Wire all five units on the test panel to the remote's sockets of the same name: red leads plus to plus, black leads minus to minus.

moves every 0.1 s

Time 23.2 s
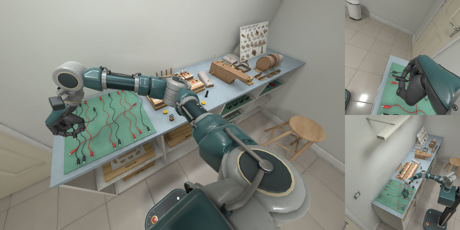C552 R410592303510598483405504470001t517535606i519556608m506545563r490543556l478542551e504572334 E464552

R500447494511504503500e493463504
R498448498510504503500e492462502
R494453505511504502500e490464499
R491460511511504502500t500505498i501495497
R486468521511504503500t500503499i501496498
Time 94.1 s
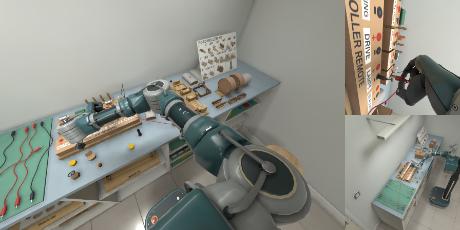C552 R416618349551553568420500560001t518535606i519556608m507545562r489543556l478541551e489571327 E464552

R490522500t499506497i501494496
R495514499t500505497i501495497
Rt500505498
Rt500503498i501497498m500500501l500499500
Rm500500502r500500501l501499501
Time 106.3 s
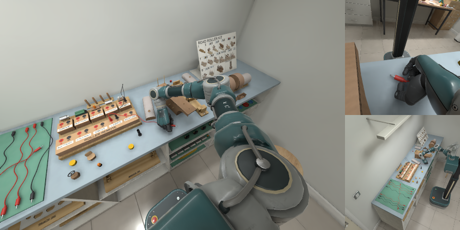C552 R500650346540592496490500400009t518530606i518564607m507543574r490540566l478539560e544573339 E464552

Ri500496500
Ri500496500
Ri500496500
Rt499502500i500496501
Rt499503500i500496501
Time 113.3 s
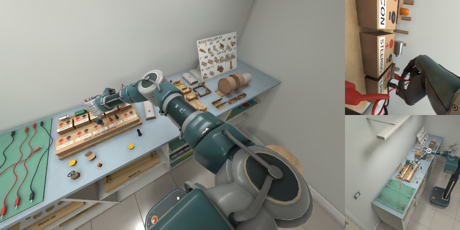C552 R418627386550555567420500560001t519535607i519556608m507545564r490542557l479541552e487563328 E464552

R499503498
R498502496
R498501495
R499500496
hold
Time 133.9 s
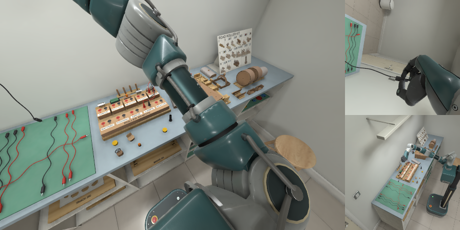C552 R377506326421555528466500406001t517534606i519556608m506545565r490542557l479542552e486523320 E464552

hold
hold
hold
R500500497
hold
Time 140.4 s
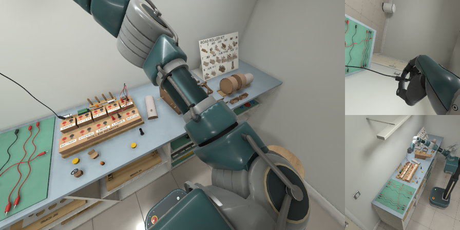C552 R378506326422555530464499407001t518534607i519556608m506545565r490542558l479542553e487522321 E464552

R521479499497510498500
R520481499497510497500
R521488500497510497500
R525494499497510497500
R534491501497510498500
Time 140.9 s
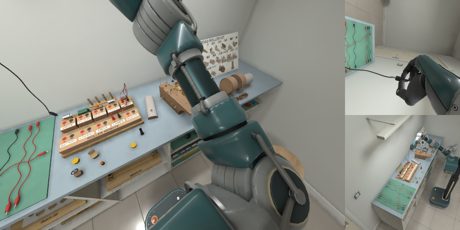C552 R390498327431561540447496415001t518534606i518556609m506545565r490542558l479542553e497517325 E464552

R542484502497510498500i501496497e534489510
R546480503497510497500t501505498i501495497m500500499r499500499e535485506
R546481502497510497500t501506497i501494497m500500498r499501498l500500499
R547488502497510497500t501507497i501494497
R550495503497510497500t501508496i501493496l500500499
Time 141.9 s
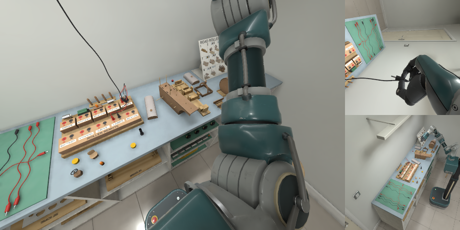C552 R443490333455571555420494441001t518535606i519556608m506545563r490543556l478542551e538513331 E464552

R545513504497510496500
R542518503497510497500e538512499
R541521503497510497500e539515498
R541522503497510497500e537517497
R539523503497510497500e534518496
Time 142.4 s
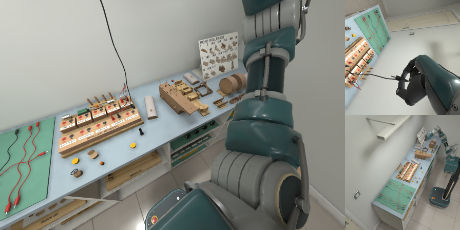C552 R467500336469576558410496457001t518535606i519556608m506546563r490543556l478542551e558520331 E464552

R536529503497510497500e535520494
R533536503497510497500e535524493
R531541503496510497500e536527491
R528543502496510497500e535526488
R523546501497510497500
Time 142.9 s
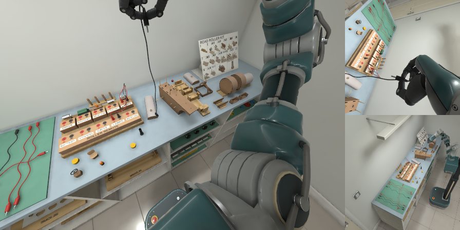C552 R486520338484580557403498475001t518535606i519556608m506546563r490543556l478542551e576532326 E464552

R518547501498509497500
R512546504501509498500
R506543506503510498500
R499538510504510498500t500507497
R493533514505510498500t500506497i501494497
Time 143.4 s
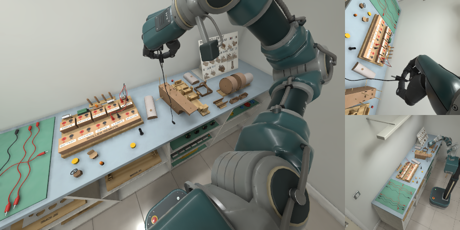C552 R491544342498579561400502494001t518535606i519556608m506546563r490543556l478542551e586543321 E464552

R487532516505510499500t500503498i501496498
R481533516505510499500t500504498m500499501r500500501
R476534516505510499500t500505498e482499513
R471533515505510499500t501506497i501495497e475500518
R467532515506510499500t501507497i501494496r500500499e465500521
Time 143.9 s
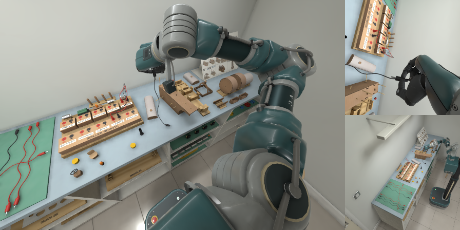C552 R482562352512574566401504513001t518535606i519556608m506545563r490543557l478542551e578544328 E464552

R464533515505510498500i501493496m500500499e458503523
R462531515505510498500t500508496
R462532515506510499500t501508496
R463534514506510499500
R465536511505510499500
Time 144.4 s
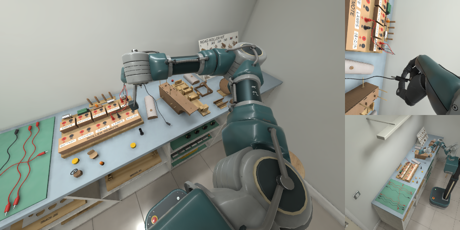C552 R463580361527567569405505532001t518535606i519556608m507545563r490543556l478542551e553547339 E464552

R468541507505510499500
R472546504505510499500e454520506
R475549503506510498500
R477548503506510498500
R480539502505510499500
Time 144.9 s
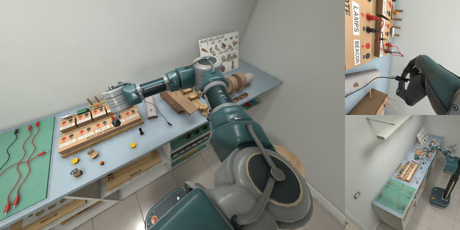C552 R449604364542560568413504550001t518535606i519556608m507545563r490543556l478542551e528558341 E464552

R484529501505510499500
R486524501505510499500e467515493
R488524502505509499500t500507497e470514492
R490525502503506499500t500504498i501496498e480515493
R493525501e489513495
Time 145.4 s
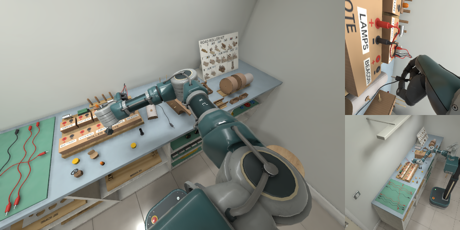C552 R443619366555554564423502564001t518535606i519556608m507545563r490543556l478542551e512568338 E464552

R497515500t500504499m500500501r500500501e494508497
Rm500500502l501500501
Rr500500501
hold
hold
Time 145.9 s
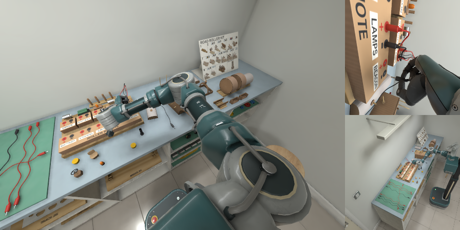C552 R442623366555554564423502564001t517534607i519556608m506545564r490543557l479541552e511570337 E464552

hold
R499498499
hold
R499499499
hold
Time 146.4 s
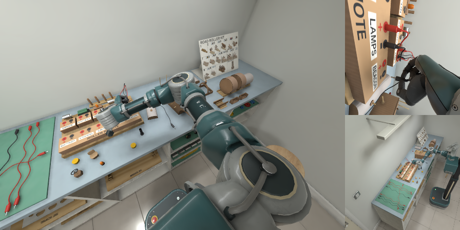C552 R441623366555554564423502564001t517534607i519556608m506545564r490543557l479541552e511570337 E464552

hold
hold
hold
hold
hold
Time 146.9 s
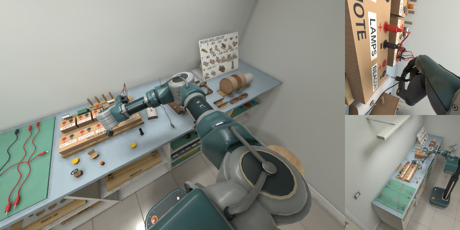C552 R441623366555554564423502564001t517534607i519556608m506545564r490543557l479541552e511570337 E464552

R500499499
hold
R500500499501500501500
R499505498503500502500
R499510497505500503500
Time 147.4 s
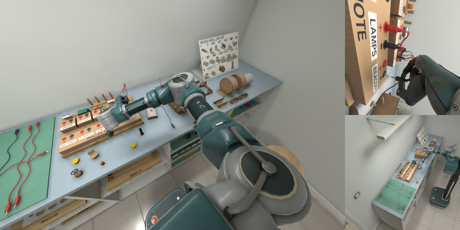C552 R441624366554553565423499564001t517534607i519556608m506545564r490543557l479541552e511571337 E464552

R499510498504500503500
R500508498502500502500
R500505499
R500504499
R500504499
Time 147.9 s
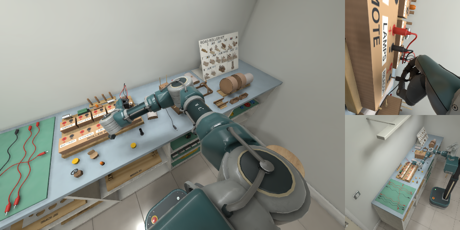C552 R441628366552552567423495564001t517534607i519556608m506545564r490543557l479541552e510574336 E464552

R500503498
R500502498
hold
hold
hold
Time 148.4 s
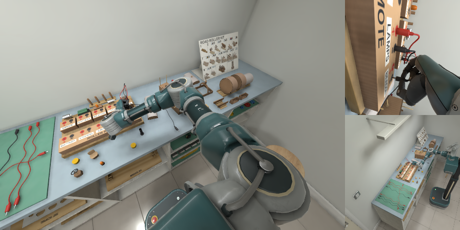C552 R441629366552553567423495564001t517534607i519556608m506545564r490543557l479541552e510574336 E464552

Rt502505497m500500501
Rm500500501
Rt502507496i501495497m500500499
R500501499t502512494i502490494m500500499
R500502499t503519489i503483489
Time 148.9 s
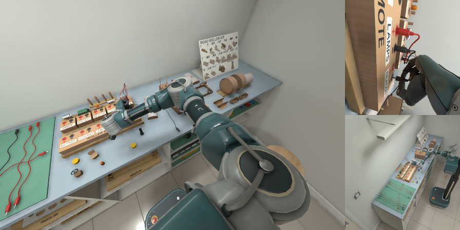C552 R441629366552553567423495564001t518535606i520556608m507545564r490543557l479541552e510574336 E464552

R501503499t504524484i504479484
R502503498i504478483m500500499r500500499l500500499
R502504499
R501504499
R501504500r500501499
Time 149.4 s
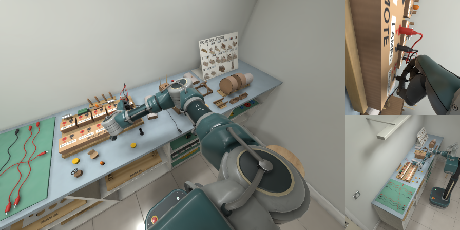C552 R442630366552553567423495564000t517536606i518556608m507545563r490542557l478541551e511575336 E464552

R501504499
R502505499
R502506498
R502506497
R501507497
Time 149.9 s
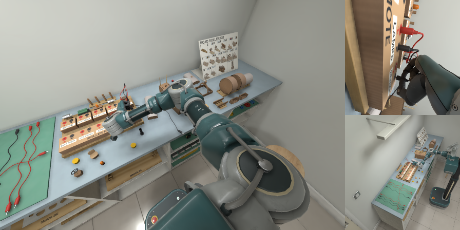C552 R442631366552553567423494564000t517536606i518557608m507545563r490543556l478541551e511576336 E464552

R500508497
R500509498
R500509499
R501506499
R501507499
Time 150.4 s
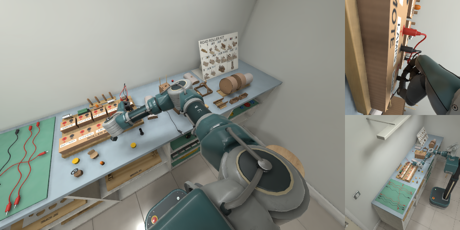C552 R441632367552553567423494564000t517536606i518556608m507545563r490543556l478541551e510577336 E464552

R502507498
R501504499
R500500499
R500499499
hold
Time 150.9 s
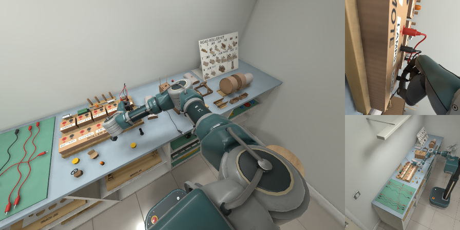C552 R442632366552553567423495564000t517536606i518556608m507545563r490543556l478541551e511576336 E464552

hold
R500500499t504522486i505478484
Rt502513494i503488491m500500503r500499502l500499501
R499500499t501499499i500502498m500498507r500499505l501498505
R499498498t500492501i499509499m500499507r500498505l501498508
R499491498t501491502i499511500e499492502
R499482498t500492502m500500502r500500502
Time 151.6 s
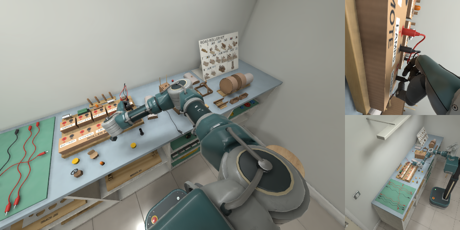C552 R442631366552553567423495564009t517529607i518564607m507543570r490541562l479539558e510575336 E464552

R498475496t500498500i500502501m500500504r500500502
R499471495499499500500i500499500r500500502l500500501
R503466494495495499500r500500502
R509466493490492498500r500500502
R516473493487490498500
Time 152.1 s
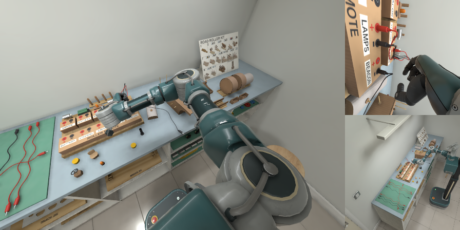C552 R443615364548557566419500559012t517527607i518566608m507543574r490541565l479539560e517566339 E464552

R521482493486489498500r500499501e540480508
R524489492485488498500r500499501
R525493491485488497500
R526495490486489497500
R526496490486489498500
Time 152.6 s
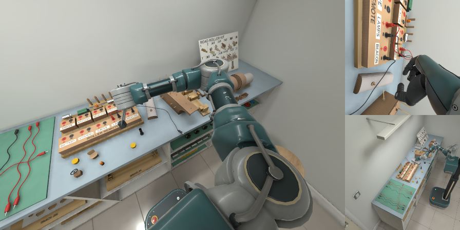C552 R455609359537572559409517537012t517527607i518566608m507543574r490540566l479539560e538559341 E464552

R527497490486489498500
R528498490485489498500
R528499490485489498500
R528499491485489498500
R528498491486488498500
